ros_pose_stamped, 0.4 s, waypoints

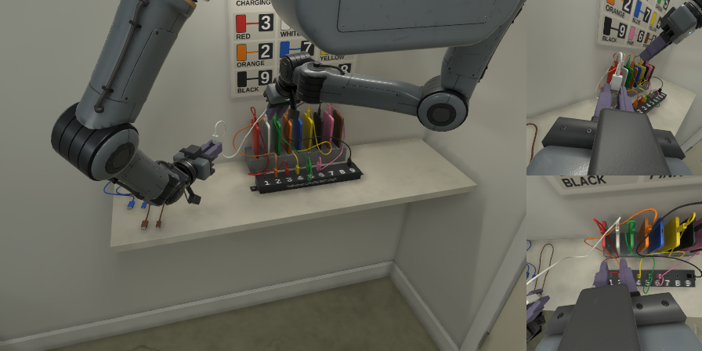R 468 10 1015, 55 8 -83, 15 -99 0, 21. L 401 202 965, 74 -67 1, -67 -74 0, 15. Base. Camera -553 337 1514, 80 -23 -56, -27 -96 1
right_pose: {position: {x: 0.4682, y: 0.0105, z: 1.0151}, orientation: {x: -0.954, y: -0.070, z: -0.291, w: 0.022}}
right_gripper: {position: 0.0210}
left_pose: {position: {x: 0.4013, y: 0.2021, z: 0.9655}, orientation: {x: 0.657, y: -0.254, z: 0.662, w: 0.256}}
left_gripper: {position: 0.0150}
base: {forward: 0.0000, left: 0.0000, turn_left: 0.000}

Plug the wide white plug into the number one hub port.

right_pose: {position: {x: 0.4155, y: 0.0727, z: 1.0281}, orientation: {x: -0.932, y: -0.216, z: -0.283, w: 0.061}}
left_pose: {position: {x: 0.4015, y: 0.1848, z: 0.9634}, orientation: {x: 0.652, y: -0.268, z: 0.656, w: 0.271}}
left_gripper: {position: 0.0000}
base: {forward: 0.0000, left: -0.0002, turn_left: 0.000}
